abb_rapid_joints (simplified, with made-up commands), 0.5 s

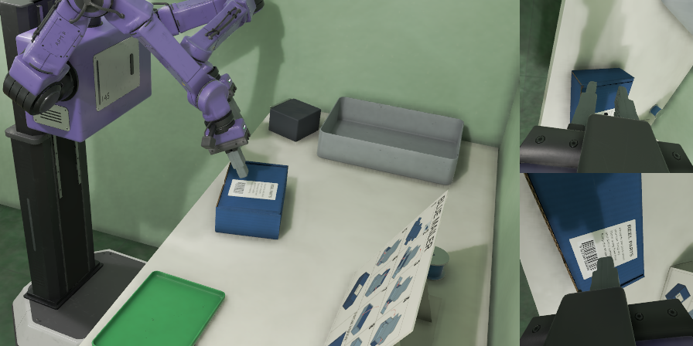R joints 151 -2 26 114 -39 -21 -39, 513 -61 880, 41 12 -90, 87 25 43, 0. L joints 114 35 77 132 41 109 -11, 418 87 920, 51 15 -85, 82 24 53, 28. Torso joints 648. Base. Camera 1028 -1306 1670, -30 81 -51, 92 39 7
T_ROB_R: MoveAbsJ [151.5,-2.3,26.2,113.9,-38.5,-21.4,-39.3], v10, fine, tool0;
T_ROB_R: g_MoveTo 0.0;
T_ROB_L: MoveAbsJ [114.3,34.5,76.5,132.3,40.7,108.6,-11.4], v10, fine, tool0;
T_ROB_L: g_MoveTo 28.3;
Set_torso [648.2];
Set_base [0.0,0.0,0.0];

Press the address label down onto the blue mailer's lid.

T_ROB_R: MoveAbsJ [152.0,-1.2,26.7,114.0,-38.1,-22.9,-39.4], v20, fine, tool0;
T_ROB_L: MoveAbsJ [114.2,34.6,76.5,132.4,40.7,108.6,-11.3], v10, fine, tool0;
